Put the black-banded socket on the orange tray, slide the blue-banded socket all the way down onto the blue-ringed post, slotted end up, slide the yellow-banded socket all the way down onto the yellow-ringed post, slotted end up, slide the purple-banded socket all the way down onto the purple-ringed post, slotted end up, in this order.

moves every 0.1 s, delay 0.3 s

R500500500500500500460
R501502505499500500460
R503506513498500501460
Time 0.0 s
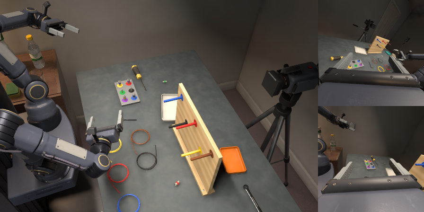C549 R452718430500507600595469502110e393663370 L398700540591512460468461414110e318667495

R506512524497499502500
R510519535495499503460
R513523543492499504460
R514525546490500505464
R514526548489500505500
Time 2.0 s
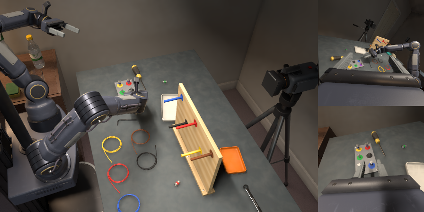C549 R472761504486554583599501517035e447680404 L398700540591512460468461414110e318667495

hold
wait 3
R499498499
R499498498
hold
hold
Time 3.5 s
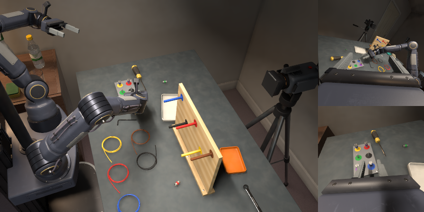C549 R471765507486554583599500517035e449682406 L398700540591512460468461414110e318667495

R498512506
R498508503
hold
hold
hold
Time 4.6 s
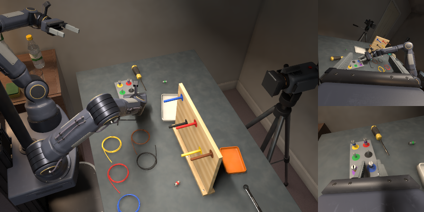C549 R470774512486554583599500516034e455689411 L398700540591512460468461414110e318667495

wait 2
R499496499
R499493499
R499490499
R499488499
R499486499
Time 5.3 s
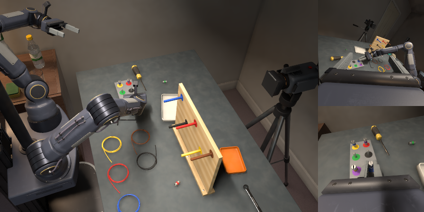C549 R470773512486554583599500516013e454688410 L398700540591512460468461414110e318667495

R499485499
R499479496
R498474491
R494476476500501500500
R490480460500502500500
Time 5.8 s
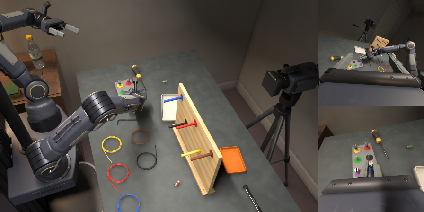C549 R470767512486554583599500516013e451684410 L398700540591512460468461414110e318667495

R488485450500503500500
R488489448500503500500
R487492447500503500500
R487493448500503500500
R488494453500503500500
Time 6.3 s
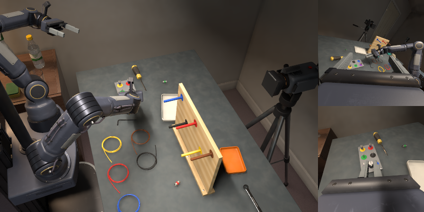C549 R466756497489554583599500513013e441675397 L398700540591512460467461414110e318667495

R491495462499502500500
R493496471
R495497479500501500500
R497498489
hold
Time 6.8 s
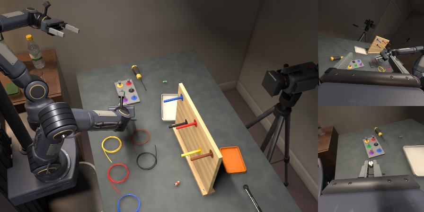C549 R460753472494554584600500508013e426668380 L398700540591512460467461414110e318667495

hold
hold
hold
hold
R500500500
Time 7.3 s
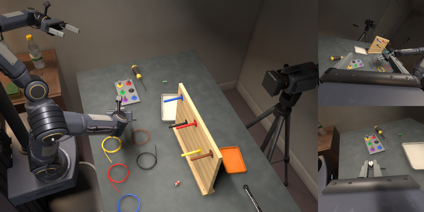C549 R459752467494554584600500507013e422667377 L398700540591512460468461414110e318667495

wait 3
B500498500
B500492500
B500482500
B500473500
B500464501
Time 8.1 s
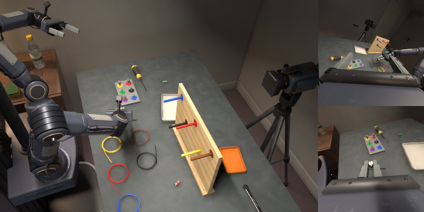C549 R459752467494554584600500507013e422667377 L398700540591512460468461414110e318667495

B500455501
B500447501
B500441500
B500437501
B500433501
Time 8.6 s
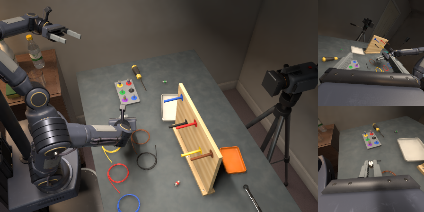C549 R465752453494555584600500507013e428667363 L403700526591512460468461414110e323668480

B500430501
B500428501
B500428501
B500428501
B500433500
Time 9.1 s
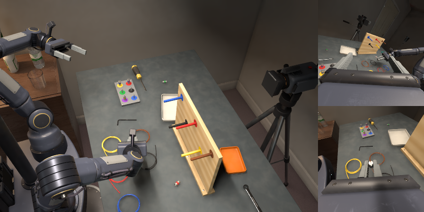C549 R477752422494555584600500507013e440667332 L416700495591512461468461414110e336667449

B500437501
B500443501
B500449501
B499455500
B499463500
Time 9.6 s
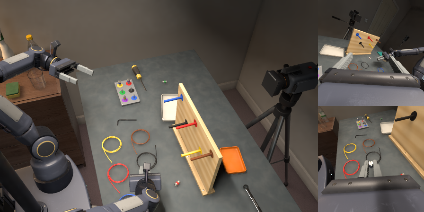C549 R491752388494554584600500508013e454667298 L429700460591512461468461413110e349667415

B500473500
B500482500
B500492500
hold
hold
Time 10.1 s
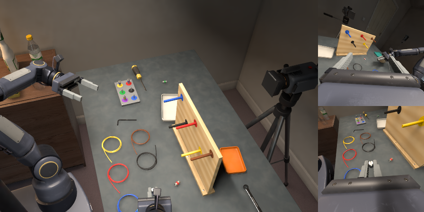C549 R498752367493554584600500508013e462667278 L437700440591512461468461413110e357667394

hold
hold
R512500498
R526501496500501500500
R540503494500502500500
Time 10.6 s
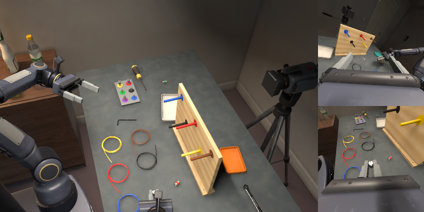C549 R499752366493554584600500508013e463667276 L437700439591512461468461413110e357667392

R549503493500503500500
R555503493500504500500
R556503493500504500500
R555503493500504499500
R556503492500505499500
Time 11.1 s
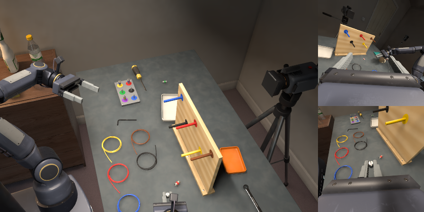C549 R514753364495555584600500506013e470670279 L437700439591512461468461413110e357667392

R555502493501505500500
R557502494501505500500
R556503497500505500500
R556503499500506499500
R555503502500506499500
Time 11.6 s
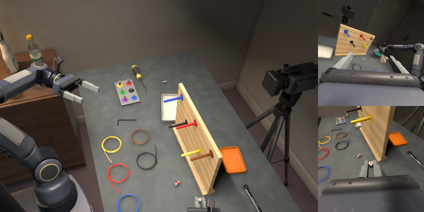C549 R544755360501555584600500498013e485678284 L437700439591512461468461413110e357667392

R556503505500506499500
R553503512500505500500
R550503519501505500500
R541503531501505499500
R530502542501505499500
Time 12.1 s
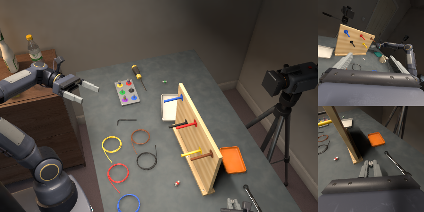C549 R574757360509555583599500489013e500693292 L437700439591512461468461413110e357667392

R514501550500505499500
R501501555500505499500
R492499555501505499500
R488501554501504500500
R488506551500503500500
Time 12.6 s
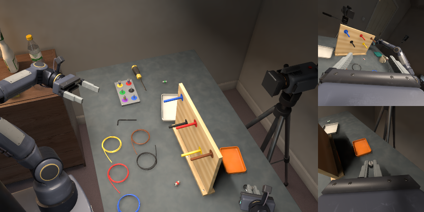C549 R593759378515555582598500482013e510713308 L437700439591512461468461413110e357668392

R490511545
R492518533
R494523519
R498520507
R498514502
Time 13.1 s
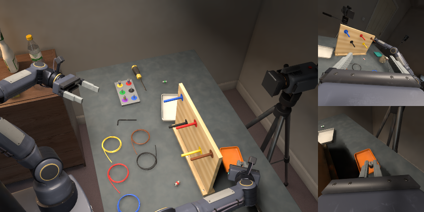C549 R589762405520555581597500476013e507717323 L437700439591512461468461413110e357668392

R499507499
hold
hold
hold
hold
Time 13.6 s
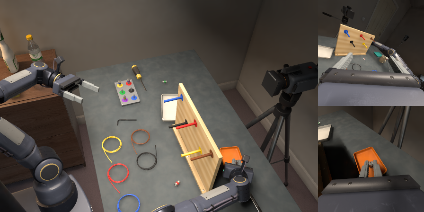C549 R587771411521555581597500476013e508723327 L437700439591512461468461413110e357667392

hold
hold
R499498498
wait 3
R499507500
R499514500
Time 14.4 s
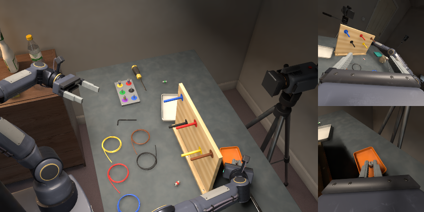C549 R587771411521555581597500476013e508723326 L437700439591512461468461414110e357667392

R499515500
R499511499
R499507499
R499504499
hold
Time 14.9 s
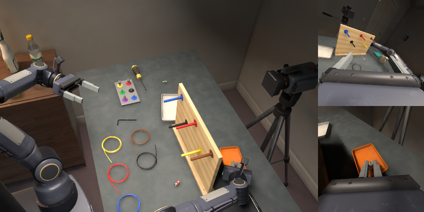C549 R587776411520555581597500476013e508725327 L437700439591512461468461414110e357668392

hold
R499501499500500500521
hold
hold
hold
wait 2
